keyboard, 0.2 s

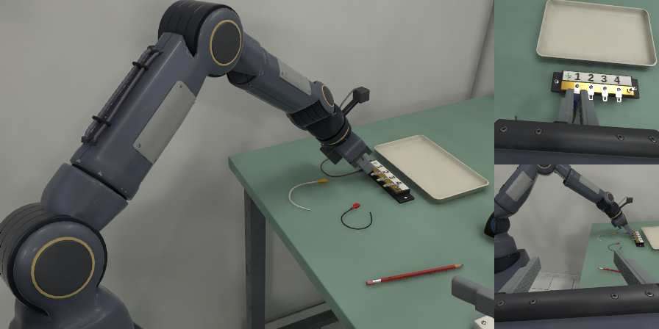R 261 398 401, -58 24 78, 81 5 59, 110. L 240 610 913, 58 77 25, 39 0 -92, 9. Camera 641, -1 55 83, 100 1 0

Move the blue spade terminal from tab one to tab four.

L> a6 f1 s3 x9
